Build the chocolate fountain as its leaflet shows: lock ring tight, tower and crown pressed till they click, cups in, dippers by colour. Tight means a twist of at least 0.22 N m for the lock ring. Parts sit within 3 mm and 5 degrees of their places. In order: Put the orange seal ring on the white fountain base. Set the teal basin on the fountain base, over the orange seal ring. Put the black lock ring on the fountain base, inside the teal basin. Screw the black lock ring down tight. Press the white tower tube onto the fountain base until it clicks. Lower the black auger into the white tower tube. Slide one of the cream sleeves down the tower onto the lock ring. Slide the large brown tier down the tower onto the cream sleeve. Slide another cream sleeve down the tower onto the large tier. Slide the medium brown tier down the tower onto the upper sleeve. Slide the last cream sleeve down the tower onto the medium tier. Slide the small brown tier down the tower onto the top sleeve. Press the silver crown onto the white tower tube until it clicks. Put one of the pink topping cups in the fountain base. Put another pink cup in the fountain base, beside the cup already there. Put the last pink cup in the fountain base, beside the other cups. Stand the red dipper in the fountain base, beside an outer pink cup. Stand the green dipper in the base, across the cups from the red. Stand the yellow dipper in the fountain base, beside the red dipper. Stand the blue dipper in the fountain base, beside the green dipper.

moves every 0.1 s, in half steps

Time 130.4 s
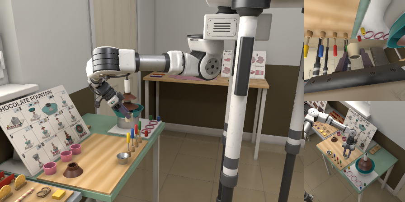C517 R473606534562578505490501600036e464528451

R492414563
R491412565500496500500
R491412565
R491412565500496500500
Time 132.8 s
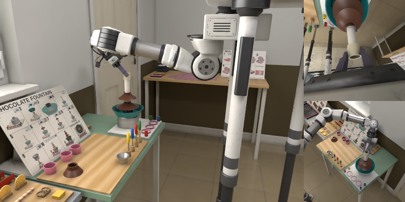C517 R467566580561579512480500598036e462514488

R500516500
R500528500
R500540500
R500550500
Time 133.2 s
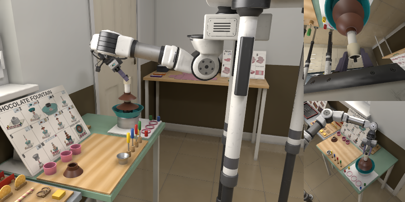C517 R467573580561578512480500598036e462517488

R500556500
R500548500
R498536499
R500524500
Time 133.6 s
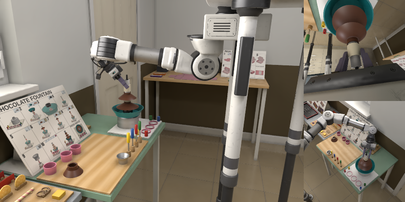C517 R467583580561578512480500598036e461522488

R500514500
R500506500
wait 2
R500502500500500500514
R500502500500500500513
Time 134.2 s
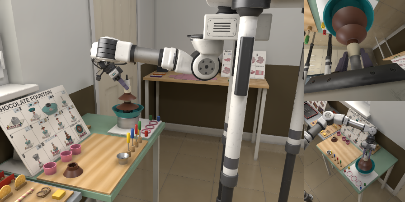C517 R467584580561579512480500598036e461523488

hold
hold
R494492499
R485480498
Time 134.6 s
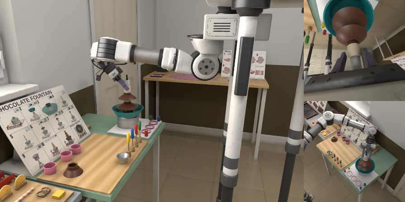C517 R467584580561579512480500598049e461523488

R474466493
R466456491
R458466473500500500505
R458492442
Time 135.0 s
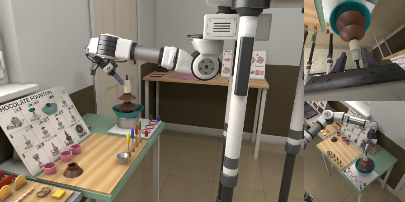C517 R460576577561579512480500598049e461520488

R459516417499500502500
R462528407
R465532407
R467536408499502502500
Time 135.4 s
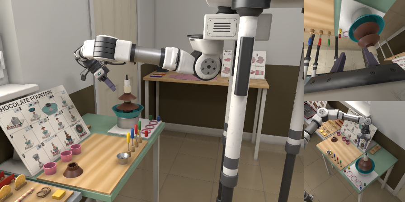C517 R451581557560579512480500598054e461521473

R467536408
R467536408
R465536407501500503500
R467536408
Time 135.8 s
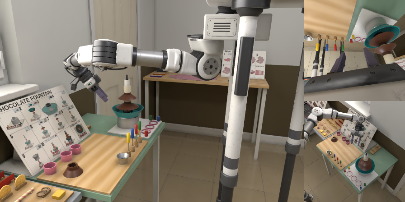C517 R444589537559580512480500598054e462524459

R467536408
R467536408
R467536408499500502500
R467538408
